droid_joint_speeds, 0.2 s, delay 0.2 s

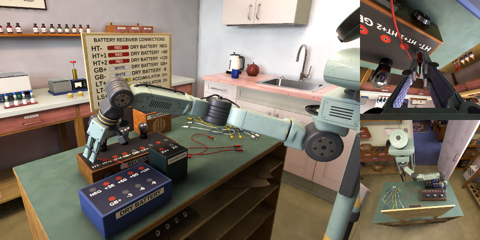R joints -26 100 -76 55 67 -89 52, 720 575 110, 44 22 -87, -44 90 0, 10. Torso joints 608. Base. Camera 26 837 482, 68 -64 -35, -68 -73 1

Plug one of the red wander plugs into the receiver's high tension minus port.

[-0.19, -0.01, 0.03, -0.45, 0.12, -0.08, -0.26, 0.99, 0.000, 0.000, 0.000, 0.00]
